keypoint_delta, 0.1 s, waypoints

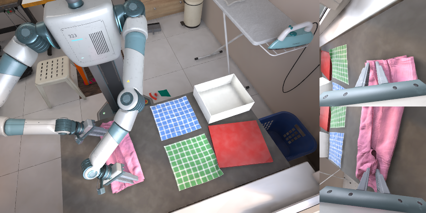R -385 1010 463, 53 82 22, -76 58 -31, 22. L -204 1021 200, 58 81 -3, -78 55 -32, 22. Base. Camera 1048, -6 85 53, 100 7 0

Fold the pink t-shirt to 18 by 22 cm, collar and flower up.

R492488497501499499501499499 L495489500500501499500501499 B500500500
